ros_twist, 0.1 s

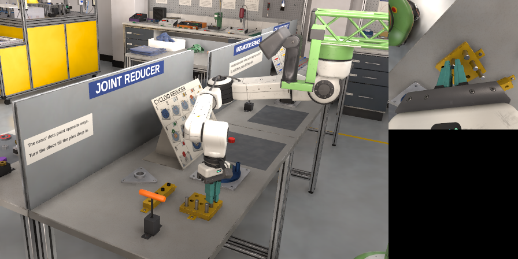R 625 337 902, 0 0 -100, 61 79 0, 10. Base. Camera 364 1418 1570, 27 -89 -36, -95 -31 4

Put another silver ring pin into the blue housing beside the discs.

twist: {linear: {x: 0.002, y: 0.001, z: 0.085}, angular: {x: 0.00, y: 0.00, z: 0.00}}
gripper: {position: 0.000}
cmd_vel: {linear: {x: 0.000, y: 0.000}, angular: {z: 0.00}}
